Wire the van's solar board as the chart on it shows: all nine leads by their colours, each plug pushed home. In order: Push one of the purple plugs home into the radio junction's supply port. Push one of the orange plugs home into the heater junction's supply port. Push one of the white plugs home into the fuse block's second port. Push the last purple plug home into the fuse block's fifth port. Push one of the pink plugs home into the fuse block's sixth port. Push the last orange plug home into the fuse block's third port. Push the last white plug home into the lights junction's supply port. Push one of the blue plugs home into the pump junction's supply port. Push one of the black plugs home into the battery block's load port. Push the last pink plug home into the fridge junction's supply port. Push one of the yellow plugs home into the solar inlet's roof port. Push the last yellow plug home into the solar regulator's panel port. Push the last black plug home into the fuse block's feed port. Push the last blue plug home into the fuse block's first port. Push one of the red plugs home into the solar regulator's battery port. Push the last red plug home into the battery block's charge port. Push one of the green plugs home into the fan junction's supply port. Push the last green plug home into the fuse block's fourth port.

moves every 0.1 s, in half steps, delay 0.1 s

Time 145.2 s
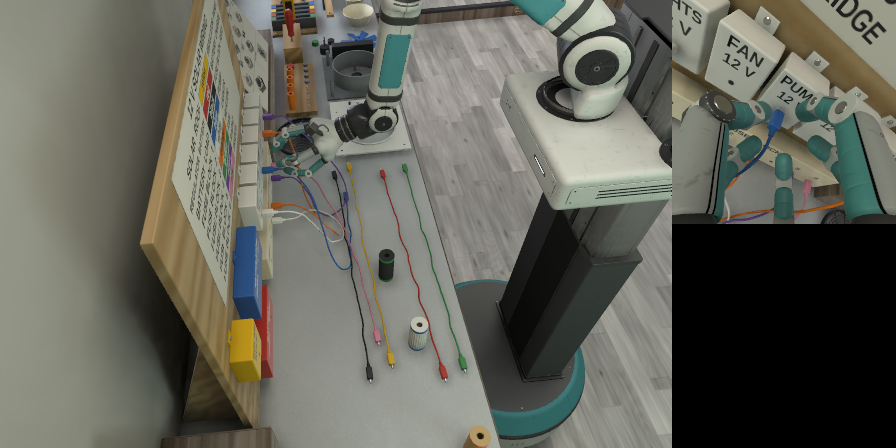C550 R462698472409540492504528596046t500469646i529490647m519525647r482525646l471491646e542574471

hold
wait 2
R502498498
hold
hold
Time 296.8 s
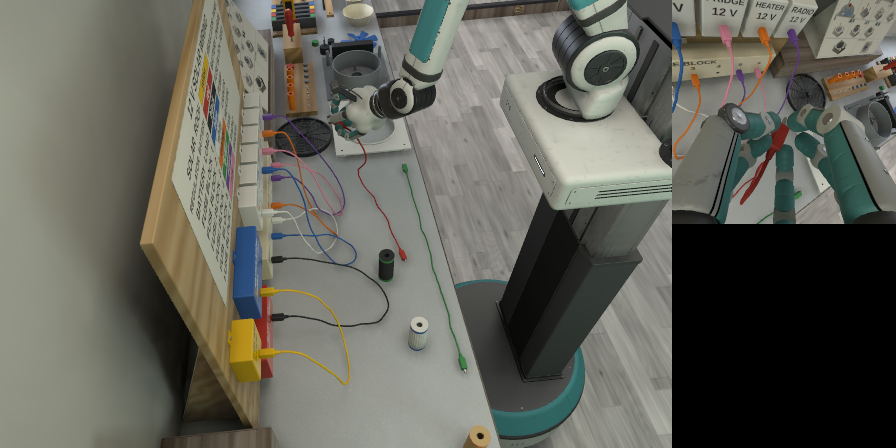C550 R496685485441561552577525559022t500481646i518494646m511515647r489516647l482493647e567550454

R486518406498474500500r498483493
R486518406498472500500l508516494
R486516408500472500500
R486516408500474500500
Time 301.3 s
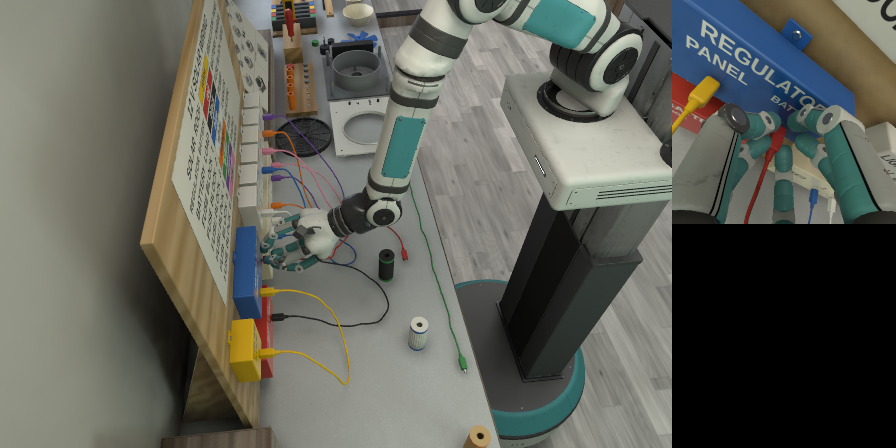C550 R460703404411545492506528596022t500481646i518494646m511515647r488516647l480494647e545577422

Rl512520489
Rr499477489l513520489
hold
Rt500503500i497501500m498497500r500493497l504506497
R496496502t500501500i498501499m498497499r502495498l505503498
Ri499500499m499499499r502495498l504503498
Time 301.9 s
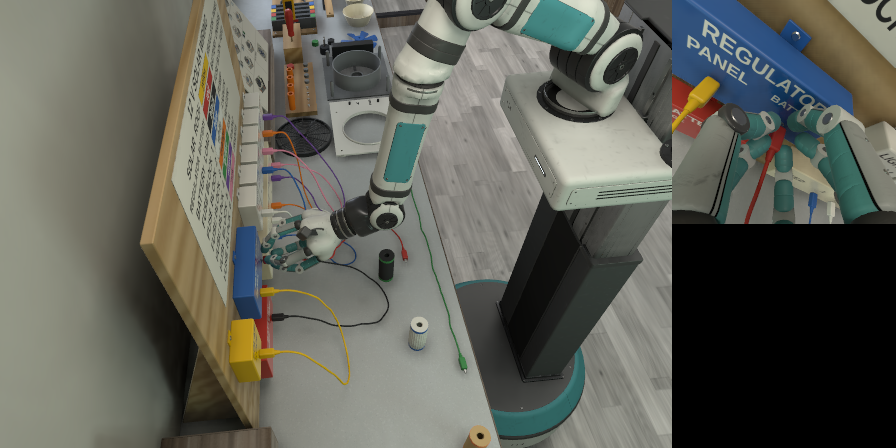C550 R460703404410542492505528596022t500482646i518494646m511515647r488517647l480494647e544579422

R498496502t500495500i504499500m502503500r500499499l500501499
R504496502t500492501i508497501m506508501r496503500l495500500
R512498503500500504500t500491500i509497501m506508501r495505500l494499500
R520504504500500504500r495504500l494500500
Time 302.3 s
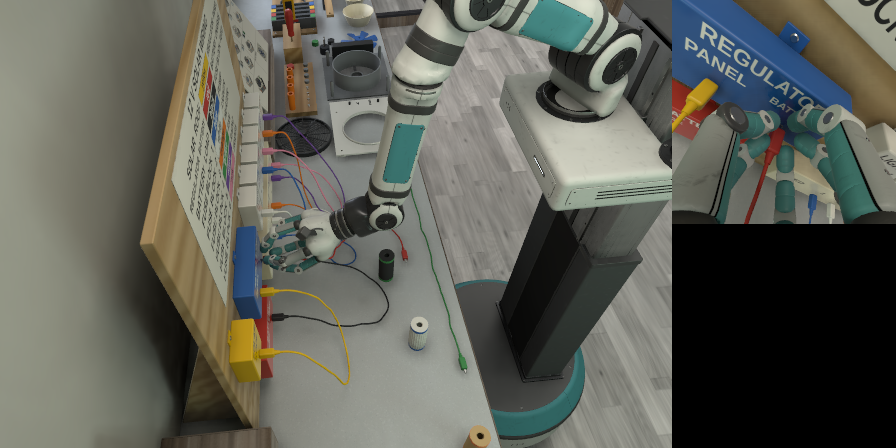C550 R460703404409541492504528596026t500479647i519494646m511516646r488518647l479492647e544579421

R526510504500500506500
R524514504499500508500t500506500i495501500m497495500r503496500l504502500
R520514504499500508500t500510500i491503500m494492500r506492500l509503500
R514512503498500506500t500512500i489504500m492490500r508490500l512503500
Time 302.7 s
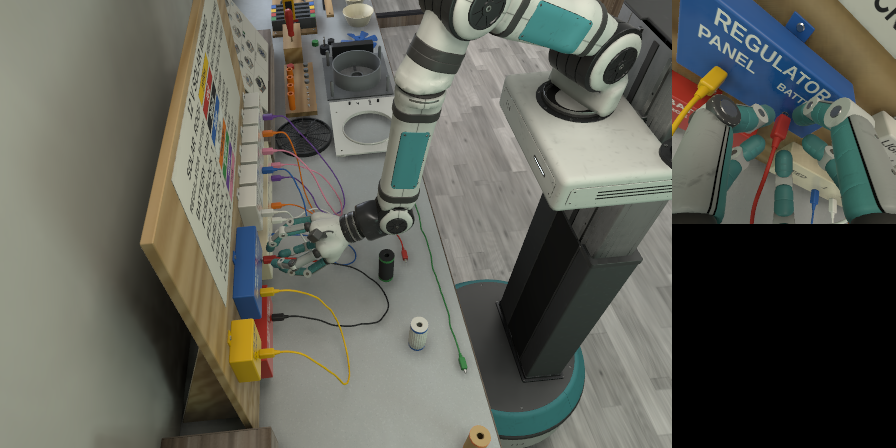C550 R464705404407537492503529596036t500474646i525492647m515521647r484521647l474492647e543582419

R508512505498500504500m496495500r505493500l511503500
R504506504500500502500t500505500m496495499r503495499l506501499
R502502502t500501500i498501499
R500498502t500504498i493502497m495493496r504494496l506502496
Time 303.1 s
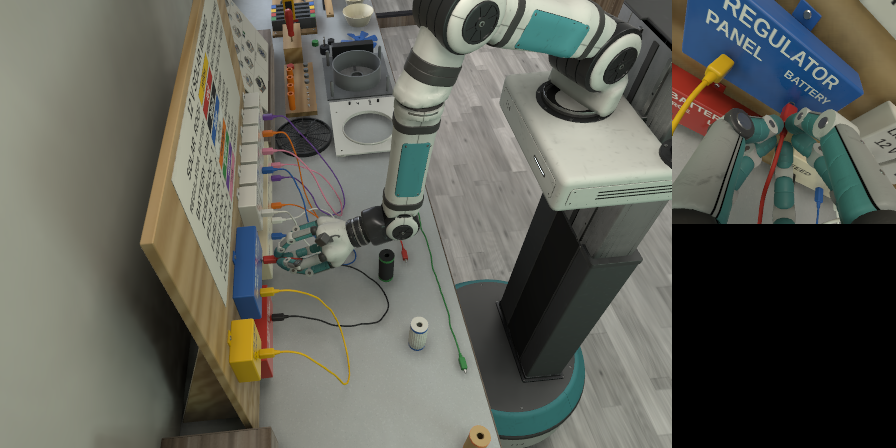C550 R466707405406534492502529596014t500486647i514496647m509512647r491512647l486495647e541586418

R498496502t500501500i498500500m499499500r501499500l501501500
R494494501t500501499i498500499m499498499r501499499l501501499
R488492501t500504498i495502497m497495497r504496497l505502497
R484492501t500508496i490503494m493490494r507491494l510503494
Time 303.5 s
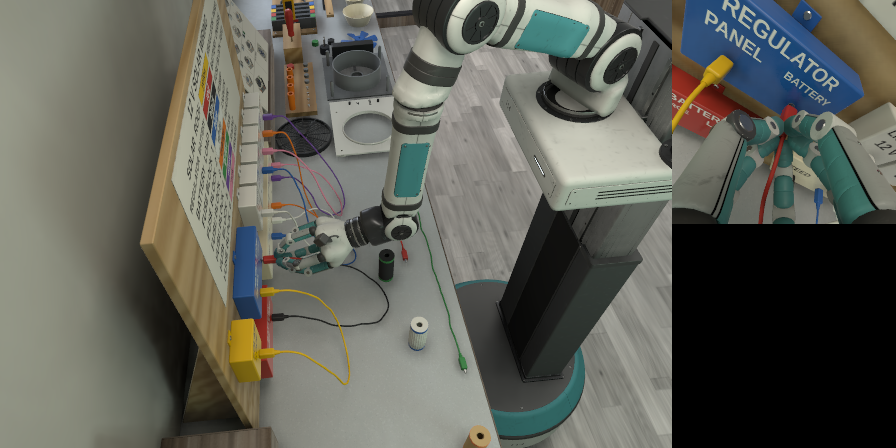C550 R465707404406534492502529596009t500487646i512496646m507510646r492510646l488496646e541586418

R482494498i490503494m494490494r507491494l511503494
R476498498
R474498498
R480500500m495491494
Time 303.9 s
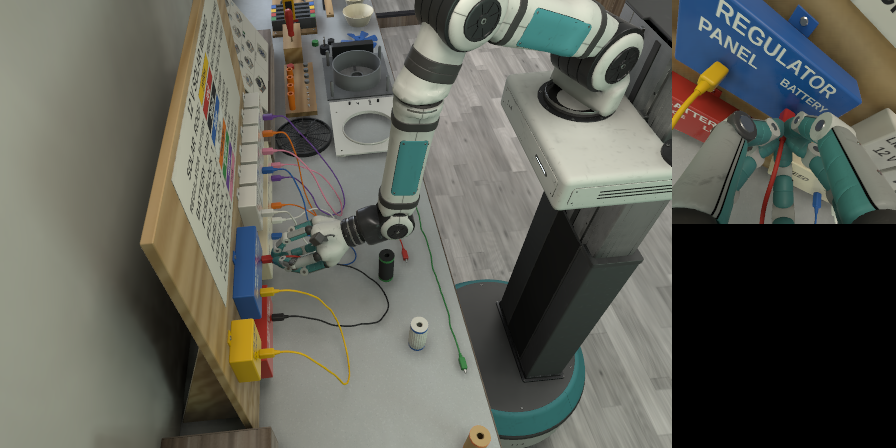C550 R463706404406534492502529596005t500489645i510497645m505509645r493508645l490496645e541586419

hold
R484500501
R490500501
R494500501t500504497i494502496m497493495r506495495l507503495
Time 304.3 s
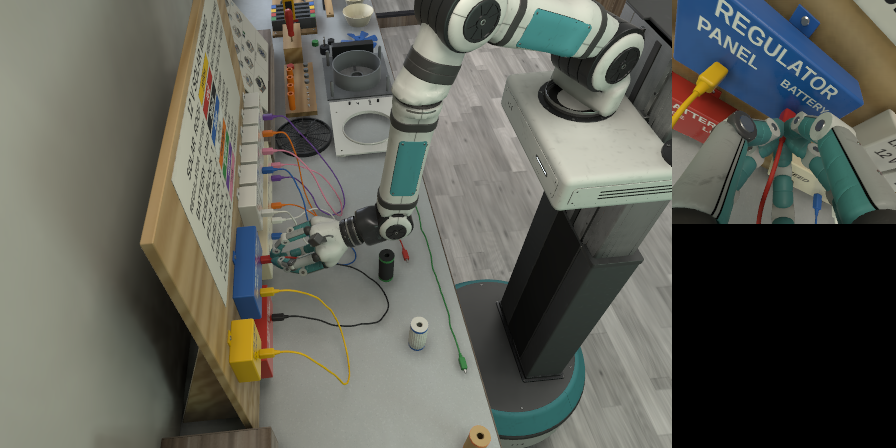C550 R463707404406534492502529596005t500489645i510497645m505509645r492508645l489496645e541586419

R496500502t500494500i504499500m503502499r499504499l497499499
R498500502t500485501i515495501m511513501r492513501l485495501
R502498502t500484501i519494502m513516502r490516502l482494502
R508492503500500498500t500484501i518494502m512516502r491514502l484495502
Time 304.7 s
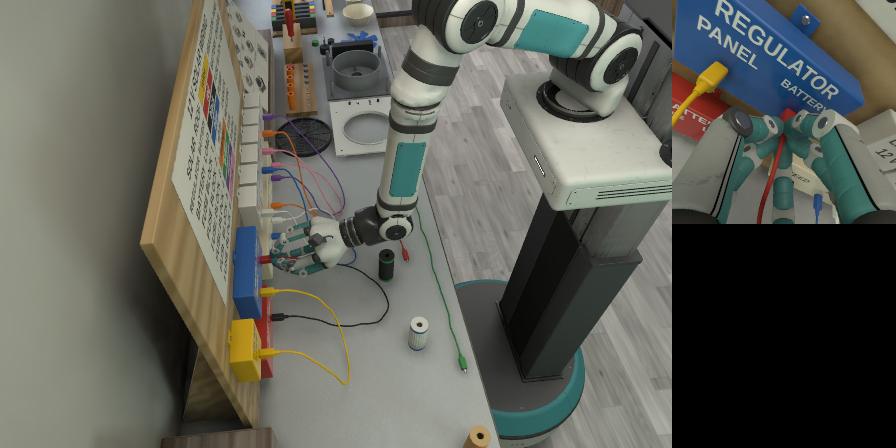C550 R463707404406534492502529596013t500484645i514495644m507511644r491511644l486495644e541586419

R516482503500500494500t500492500i509497501m506508501
R522468504501500492500t500496501i503499501
R526454504501500492500
R522460504501500492500
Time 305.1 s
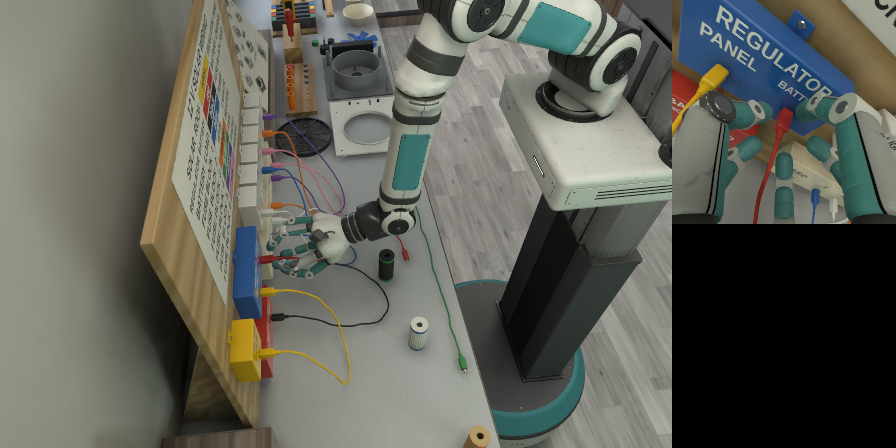C550 R465703404408538492503529596045t500469646i530490646m518525646r482525646l471490646e544581420

R510480503
hold
hold
hold
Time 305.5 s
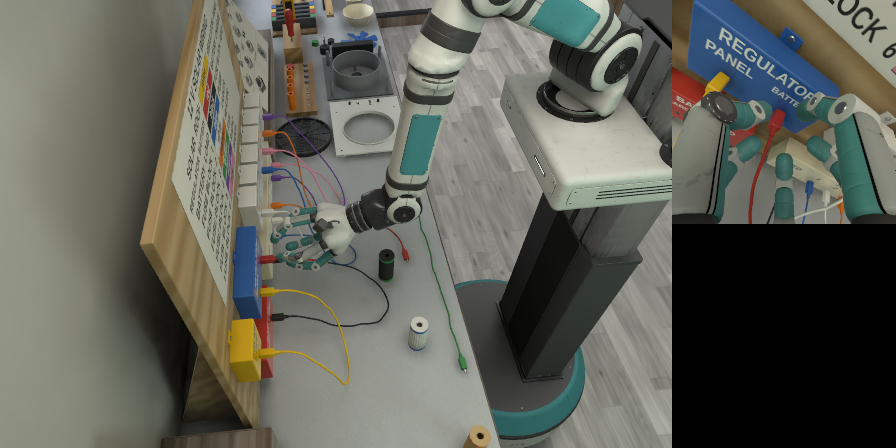C550 R468699404409541492504528596046t500469647i529490647m518525646r482525646l470490646e548574421

R527486510500490500500
R553478518500478498500
R564482527500470496500
R565494538500466496500
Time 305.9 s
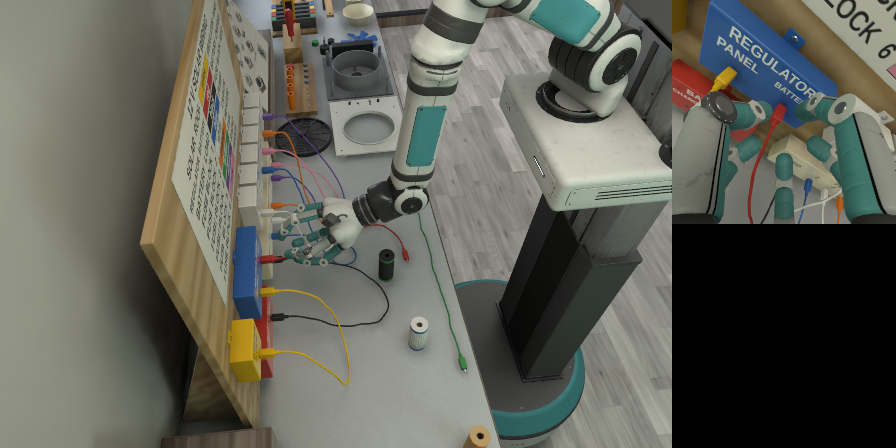C550 R473696406410542485497528596046t500469647i529490647m518525646r482525646l470490646e549571425

R564508546500464496500
R562520549501464494500
R560530551501464494500
R558534555502462496500
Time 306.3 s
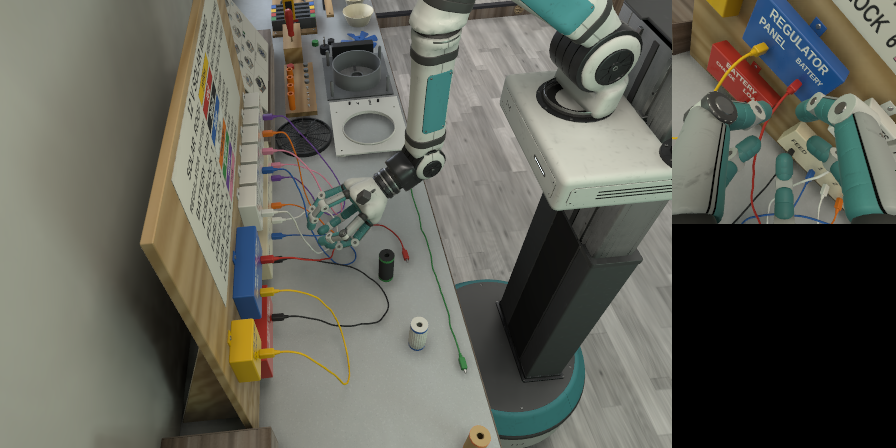C550 R487698414419545463473527592046t500469647i529490647m518525646r482525646l470490646e546568439

R555538557502462496500
R554538555502464494500
R552538553502464494500
R552536553502464496500
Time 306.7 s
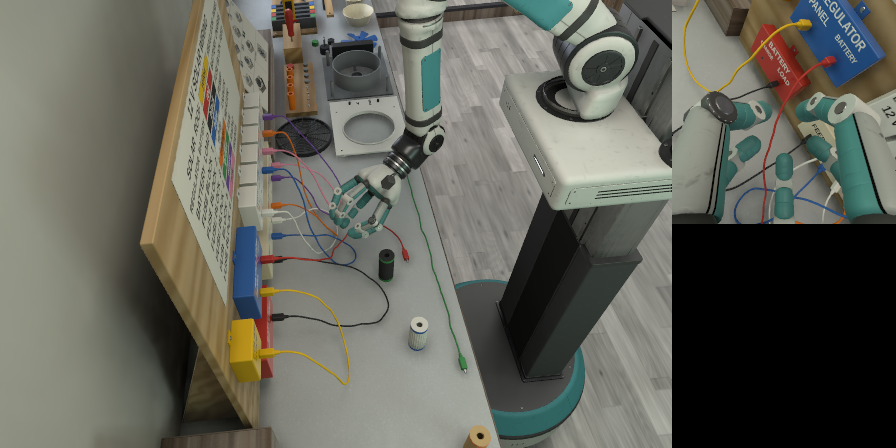C550 R500706425433549444450527582046t500469647i529490647m518525646r482525646l470490646e541574461

R550536552504464496500
R548538552504464496500
R548540552504464496500
R550540552504464496500
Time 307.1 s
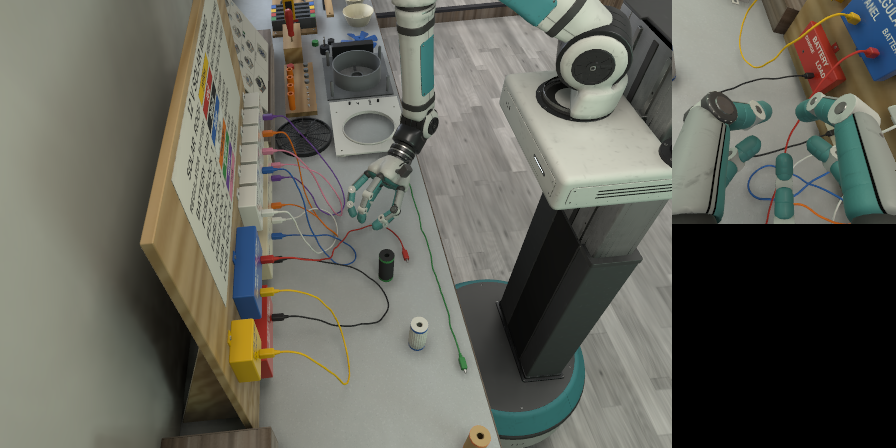C550 R511715436452552429431527567046t500469647i529490647m518525646r482525646l470490646e541580480

R550542550506464497500
R550544550506464497500
R550546550506464499500
R548550548506464499500
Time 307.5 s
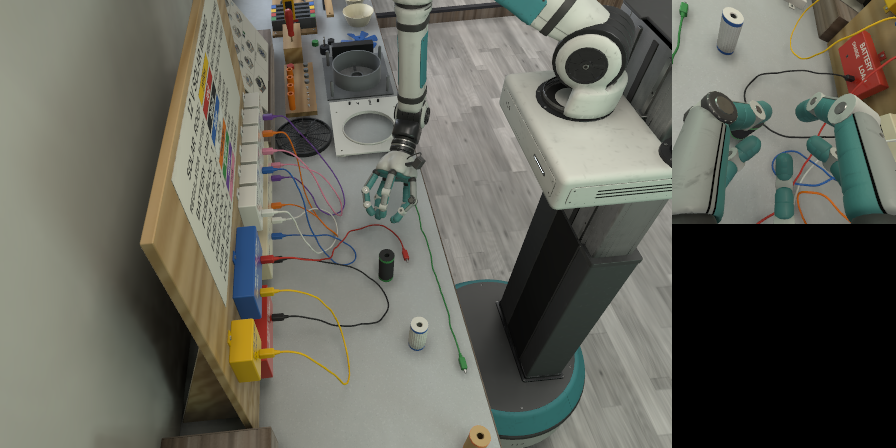C550 R523724447473555421416526547046t500469647i529490647m518525646r482525646l470490646e543588494

R549554542506464499500
R547558536506464499500
R542560526506466499500
R535560513506470499500
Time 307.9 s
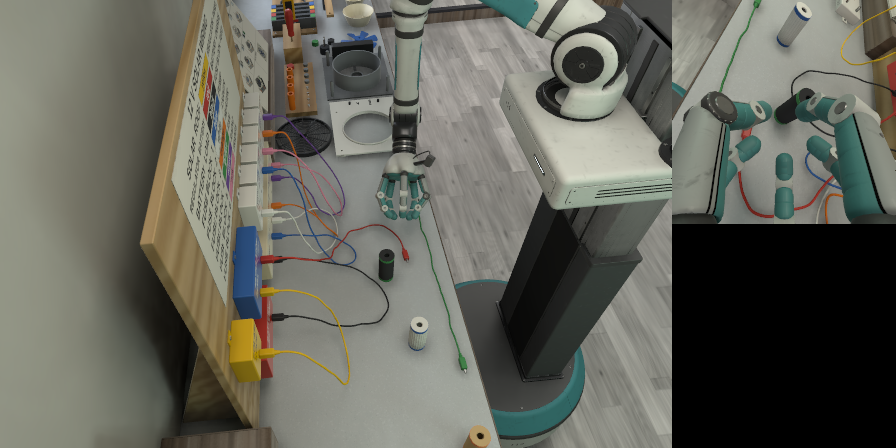C550 R534736456495558419406525523046t500469647i529490647m518525646r482525646l470490646e544598502

R528554502506474501500
R520542496504480500500
R510522497
R504506498502498500500
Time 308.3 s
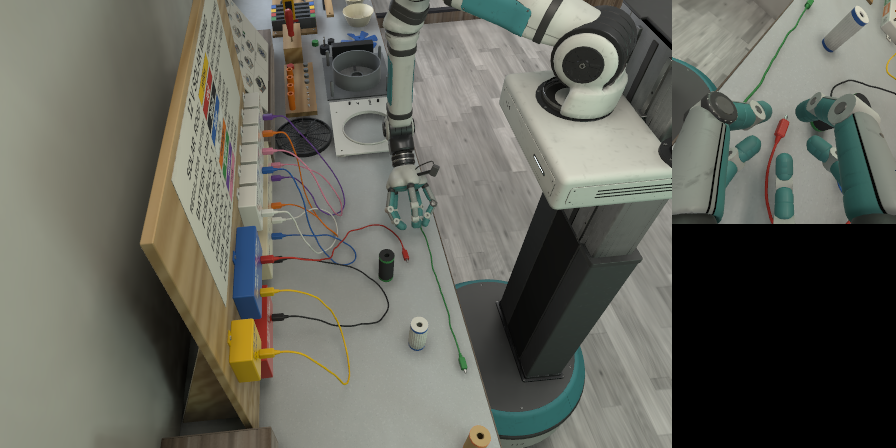C550 R540748458511561421403525505046t500469647i529490647m518525646r482525646l470490646e540608502

hold
hold
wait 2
R502500498
R502500496
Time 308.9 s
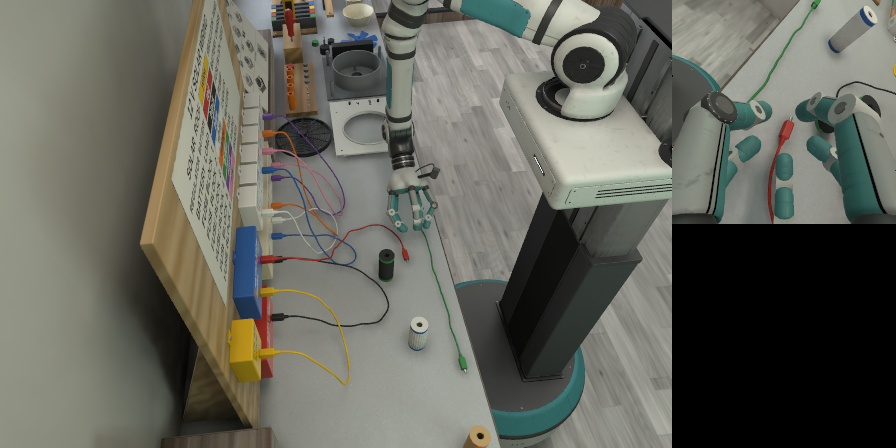C550 R541749457512561422403525505046t500469647i529490647m518525646r482525646l470490646e540609502

hold
hold
hold
R490510481
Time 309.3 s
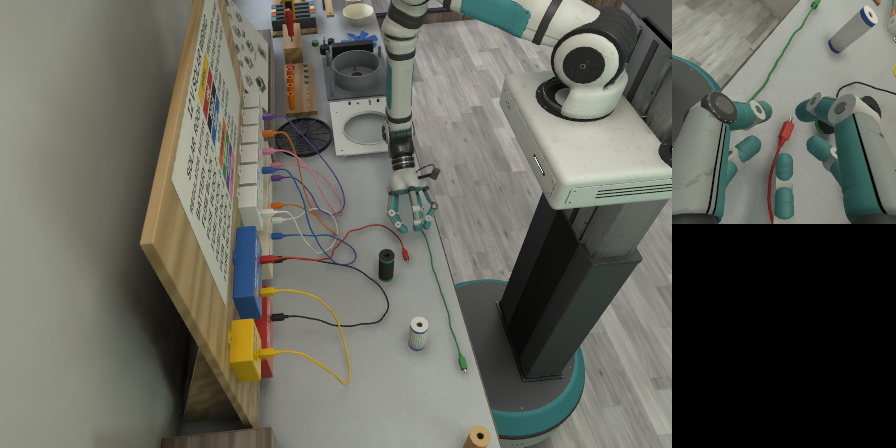C550 R541749457512561422403525505046t500469647i529490647m518525646r482525646l470490646e540609502

R479524464
R477534458
R481538464
R490536477
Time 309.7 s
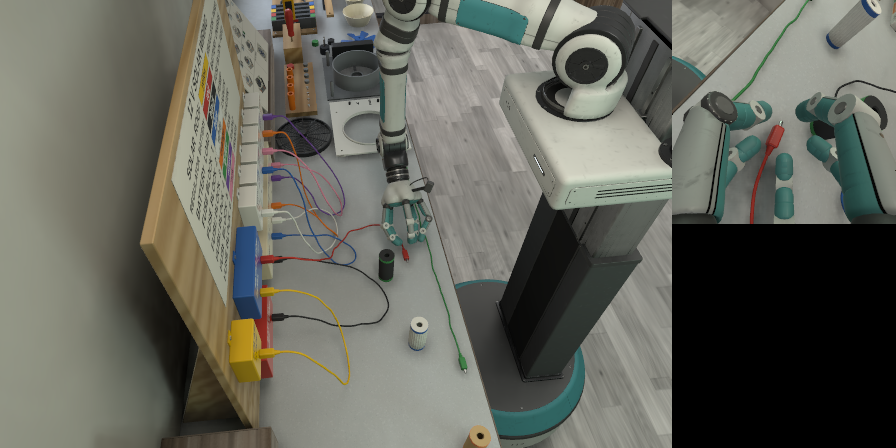C550 R536755450512561422403525504046t500469647i529490647m518525646r482525646l470490646e536614496

R499528490t500502500i498501500m500499501r500499501l501500501
R502516498t500506500i495502500m498497501r502496501l504501501
R502506500i495502500m497496500r503496500l504502500
R502504500t500506500i495502500m496495500r502495500l505503500
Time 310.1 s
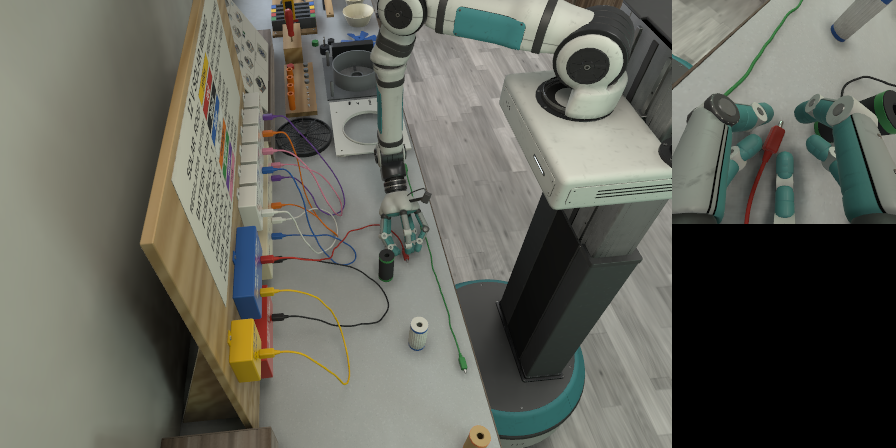C550 R535760448512561422403525505041t500472647i527491647m518524647r484523647l473490647e534620494

R502504500t500506500i494502500m496495500r503495500l505503500
Rt500506500i494502500m497496500r502495500l504502500
R502502498t500506500i494502500m496495500r502495500l504502500
R502502498t500506500i494502500m496495500r500499500l500501500
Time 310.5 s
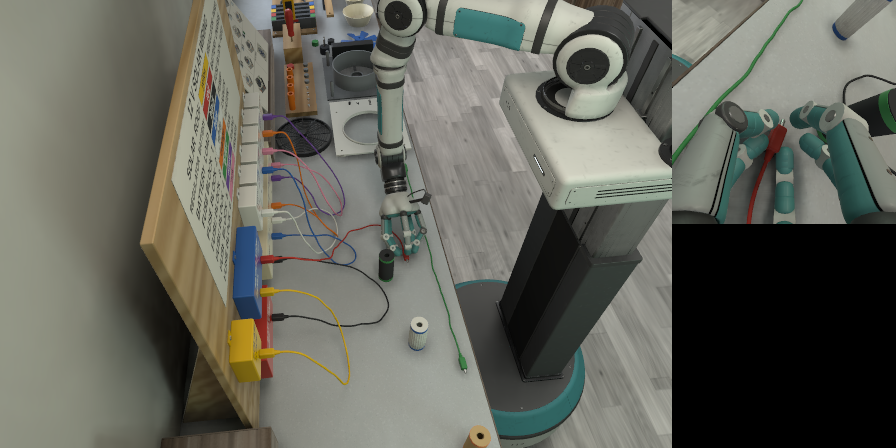C550 R535761448512562422403525505028t500480647i521494647m513519647r488518647l478492647e534621494

Rt500506500i494502500m496495500
Rt500506500i494502500m496495500
R502498500t500497500i502499499m500500499r500497500l502503500
R502492500i503499499l503503500
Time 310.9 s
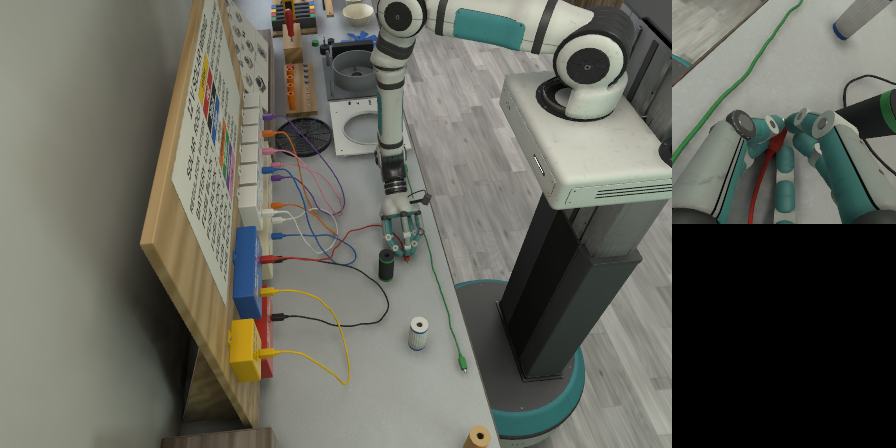C550 R536761447512562422403525505018t500486647i514496647m509513647r489518647l480492647e533621494

R500486500r501496500l504504500
R500476500r501495499
R502466500r500495498
R502452500l503504498
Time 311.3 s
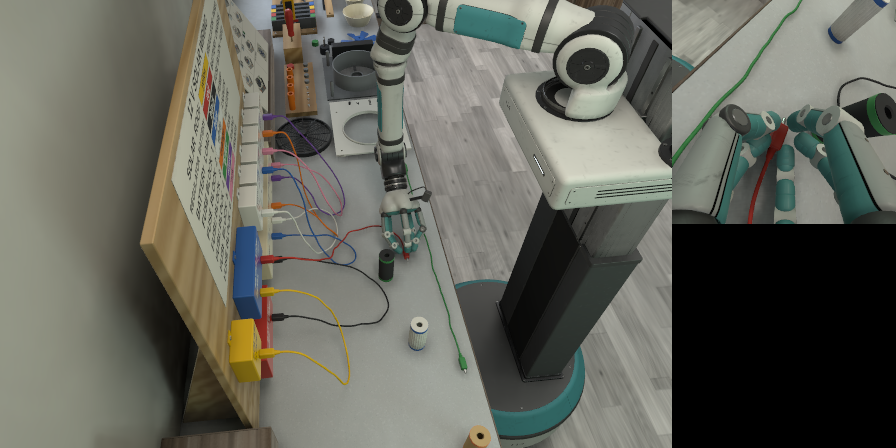C550 R535757447512562422403525505022t500481647i518494646m510515646r489518648l481492648e534618494

R502442500r499495498
R502436500r499494498l503505498
R502438500l503505498
R502460500
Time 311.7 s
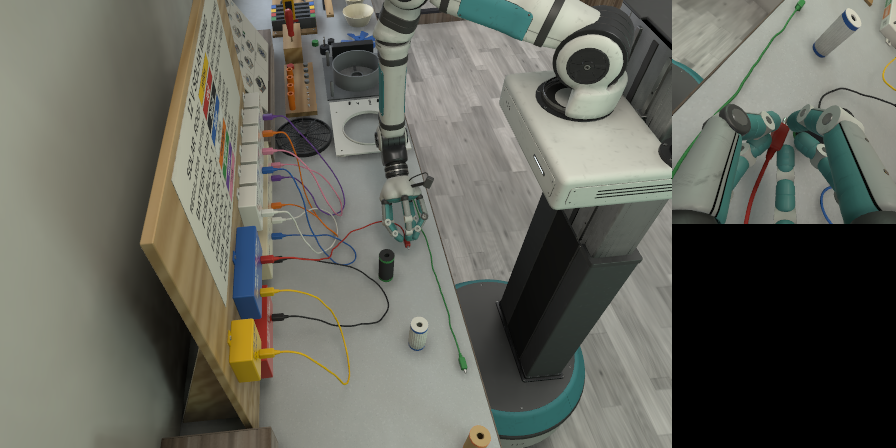C550 R535745448512562422403525505022t500481647i518494646m511515646r490517647l482492647e535606493

Rr499493497l503506497
hold
hold
Rr498493498l503507498
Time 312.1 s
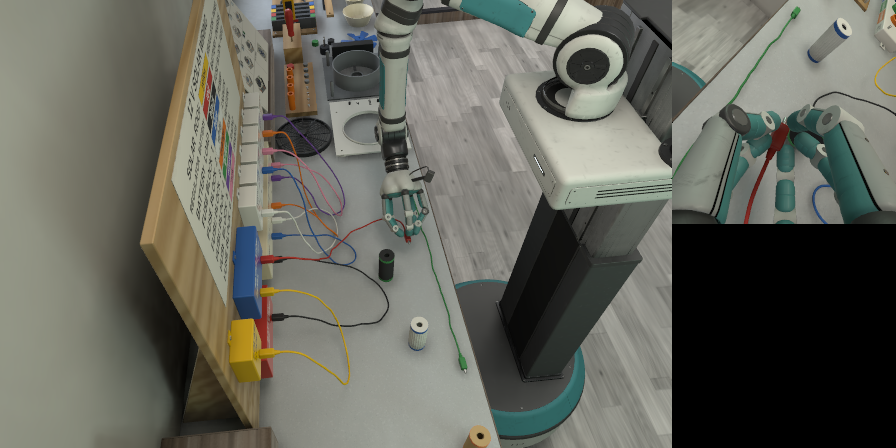C550 R535742448512562422403525505022t500481647i518494646m511515646r490517647l482493647e536602492

Rr498492498
R500494500
R492472505500510500500
R481446510500524500500l504508497
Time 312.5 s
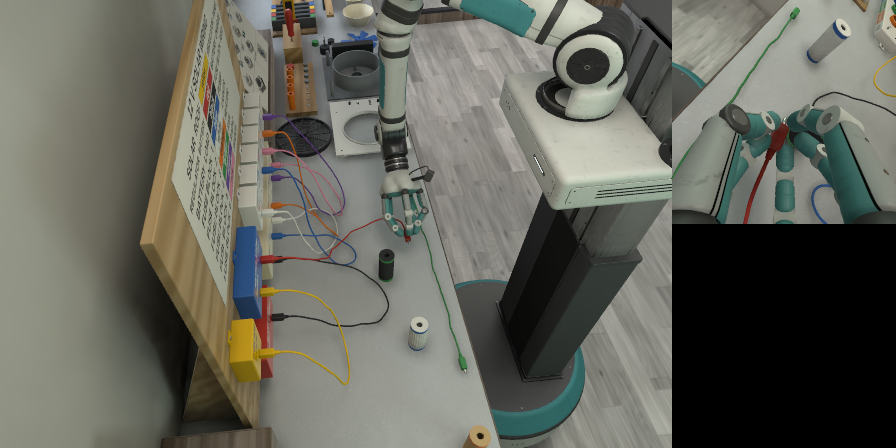C550 R535741448511561422403525506022t500481647i518494646m511515646r489517647l481492647e536601492

R475428516500532502500r498491497
R471420516500534502500
R469420515500534500500l504509497
R467420513498536500500r498490497
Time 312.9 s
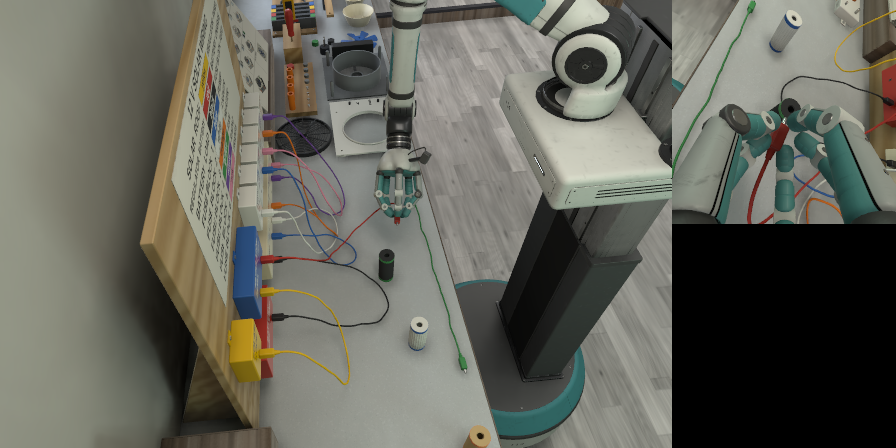C550 R528725451492562422407524529022t500481647i518494646m511515646r489517647l481493647e543587494

R465422511498536500500
R463424507500536500500l505509496
R462426503500536500500
R460428499498534502500l505510496
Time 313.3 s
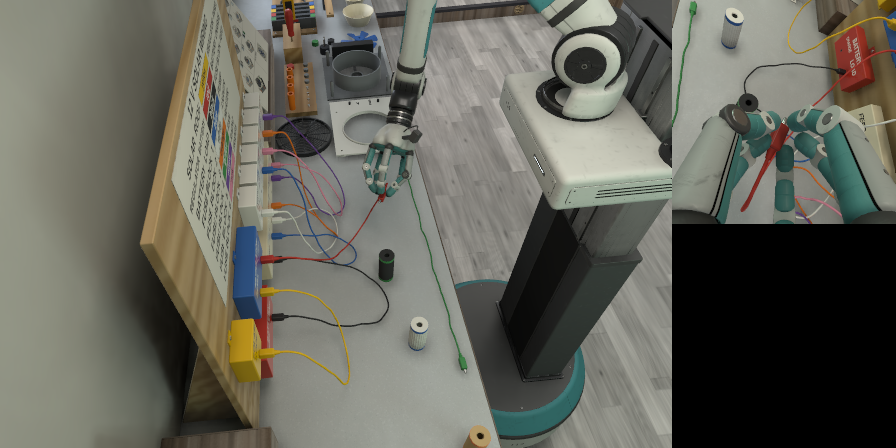C550 R519708453471562427419525554022t500481647i518494646m511515646r489517647l481493647e553571490

R458430496498534502500r498489496
R454432492500536500500
R453434486500536500500
R452438478500536502500r498488496l505511496
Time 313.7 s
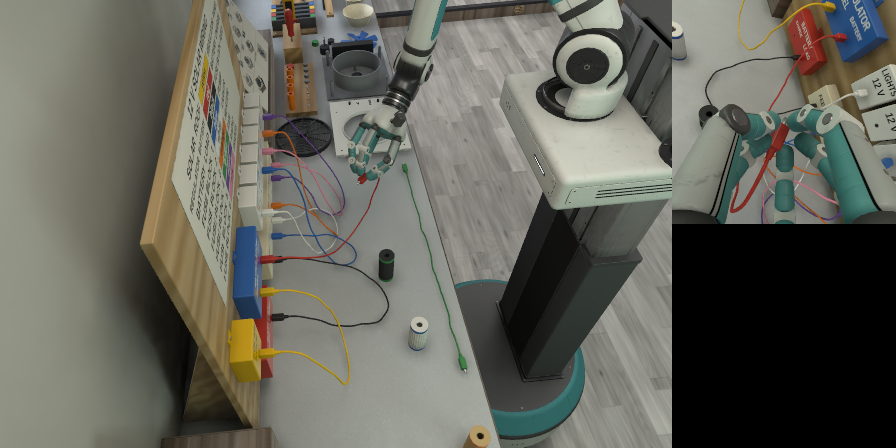C550 R508692452452562438437525573022t500481647i518494646m511515646r489517647l482493647e563557480

R453444466500536502500
R456452452500534502500
R465462437500534502500
R472470423500532502500r498487496l505512496
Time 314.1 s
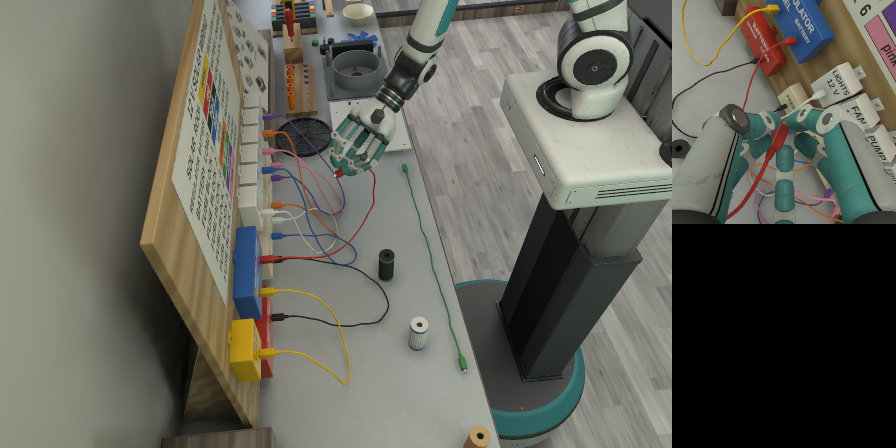C550 R497681444437562453458524588022t500481647i518494646m511515646r489517647l482493647e571548466

R481482414500528500500
R490492409500524500500
R496502407500520502500
R500508406500518502500r498486495
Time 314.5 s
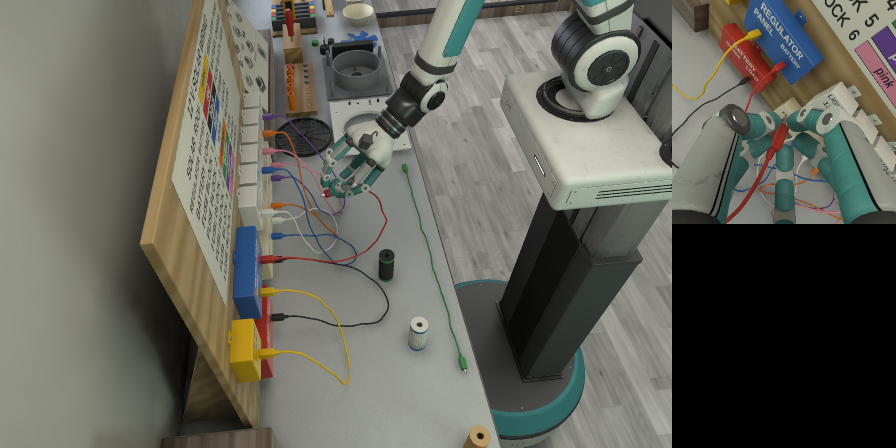C550 R493678424429562467477524594022t500481647i518494646m511515646r489517647l481493647e576545451

R504518406498518500500
R508528406498518500500l506513495
R511538411500516500500
R517548415500516500500r498486494
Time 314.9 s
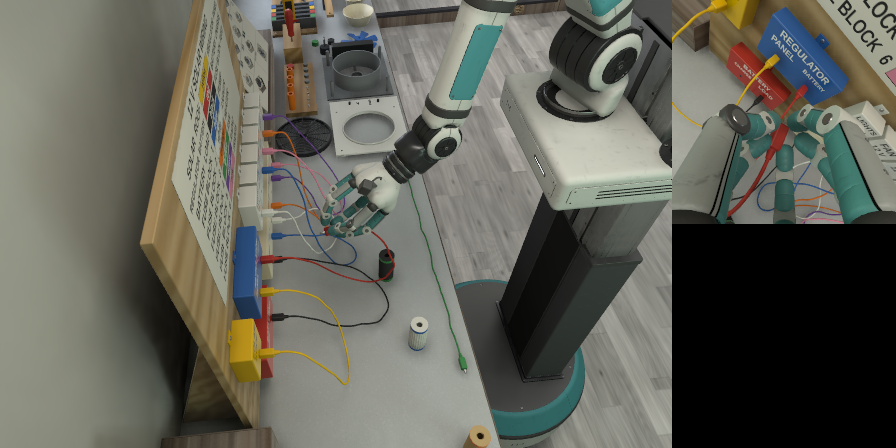C550 R493684403425562477490524596022t500481647i518494646m511515646r489517647l481493647e573548436

R520558423498516500500
R522566432500514502500r498485494
R523574440500512502500l507514495
R525580446498512500500r497485494
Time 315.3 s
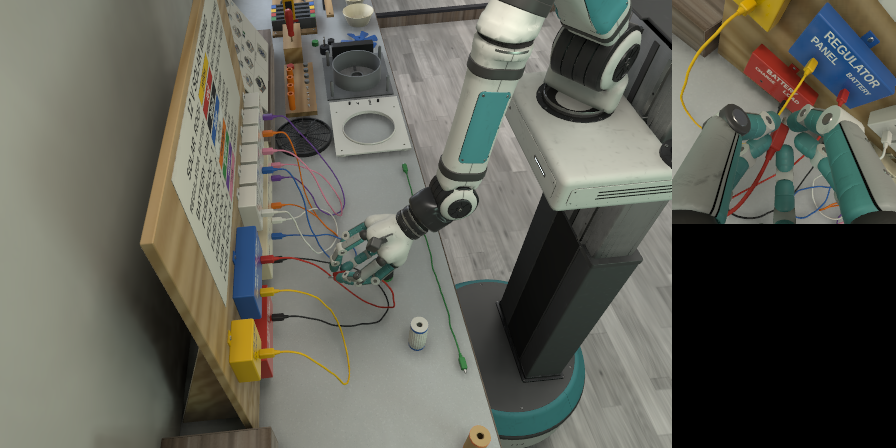C550 R497698385422561485501524597022t500481647i518494646m511515646r489516647l481493647e567559416

R520584450500510500500
R512588455500508500500
R495588465498508500500l507514494
R474586478498506500500
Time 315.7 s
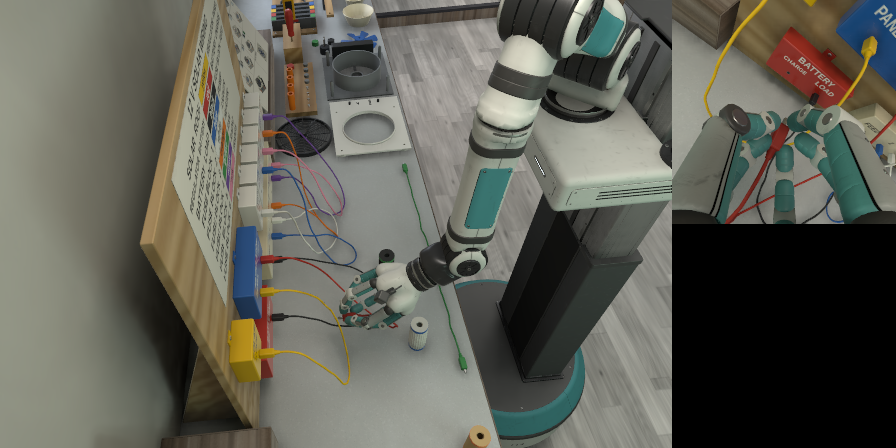C550 R500718374422561491508524597022t500481647i518494646m511515646r489516647l481493647e564577398

R453578490500504500500r497484494
R432566502
R421552505l507515493
R421536503
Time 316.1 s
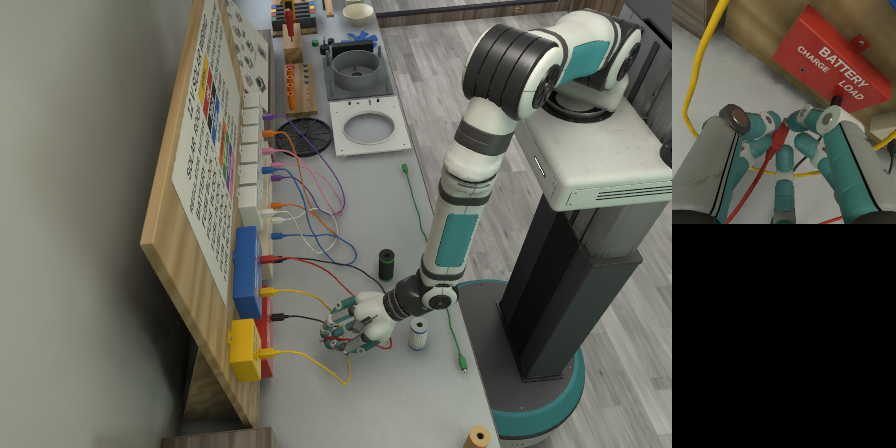C550 R487735372421561494512524596022t500481647i518494646m511515646r489516647l481493647e555595393

R430522500
R444512499r497483494
R466506499
R488500501l508516494
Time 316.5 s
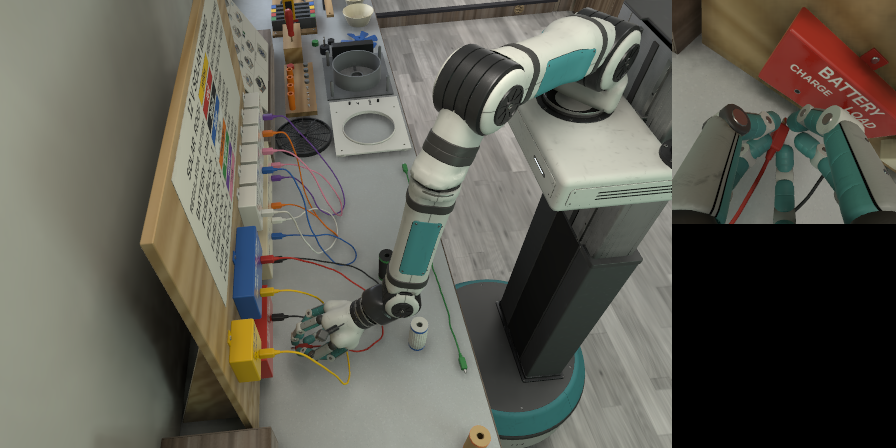C550 R473740372421561494511524596022t500481647i518494646m511515646r489516647l481493647e547604397

hold
Rl508516493
hold
R500498502r497482493
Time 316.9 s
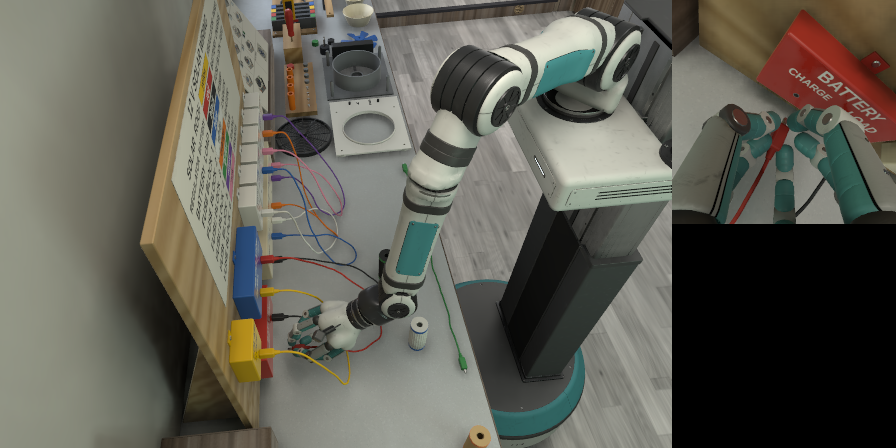C550 R472740372421561494511524596022t500481647i518494646m511515646r489516647l481493647e547605397

hold
hold
R492498501
R480498500l508517493
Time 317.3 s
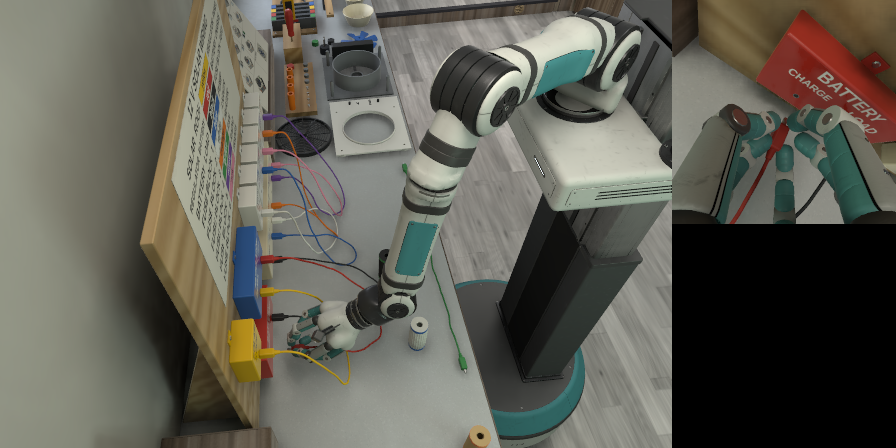C550 R472740372421561493511524596022t500481647i518494646m511515646r489516647l482493647e546605397

R474500500
R476500500l508517492
R480498502r496481492
R486496501
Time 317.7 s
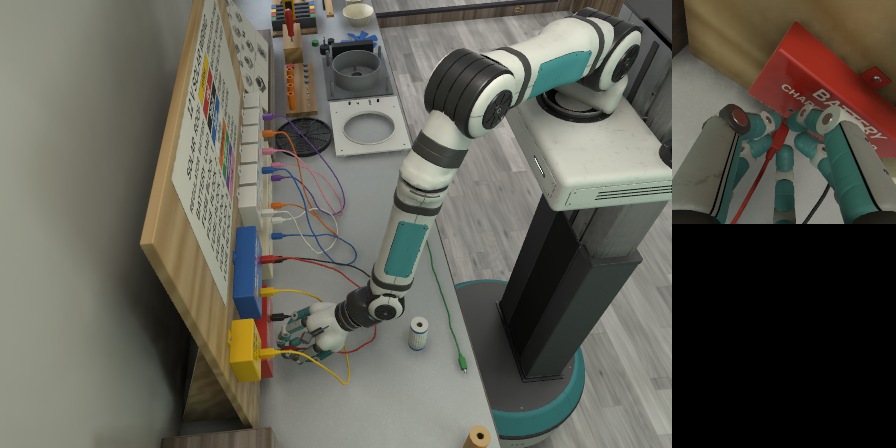C550 R466741371421561494511524596022t500481647i518494646m511515646r489516647l482493647e545607399

R490496501
R492498501
R494498501
R494496501
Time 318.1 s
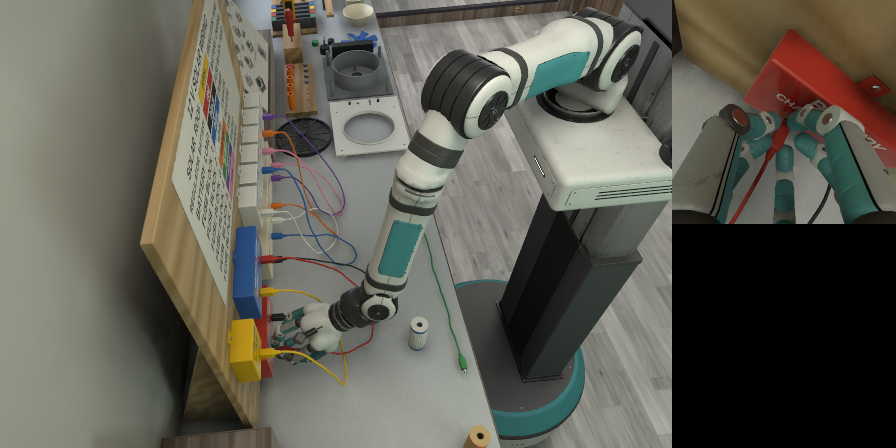C550 R463741371421562494511524596022t500481647i518494646m511515646r489516647l482493647e544608400

R494494499500500504500r496480492l509518492
R494494499499500508500
R496496502498500518500
R496498502496500526500
